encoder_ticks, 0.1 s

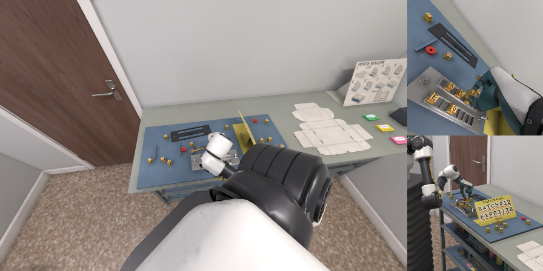R joints -29 20 138 -15 -89 44, 253 -357 958, -10 -14 -99, 80 -60 0, 4, tips 15 33 124, 16 59 125, 7 45 63, -10 42 56, -22 41 51. Torso joints 453. Base. Head -46 53. Camera 41 -58 1548, 42 -43 -80, -72 -70 0
1723,2280,3619,1872,1035,2550,4,15,33,124,16,59,125,7,45,63,-10,42,56,-22,41,51,453,0,0,2048,1527,2648

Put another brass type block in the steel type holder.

1717,2285,3622,1873,1037,2556,0,17,44,120,18,48,121,7,45,63,-11,43,56,-21,41,52,453,-8,-1,2047,1527,2648
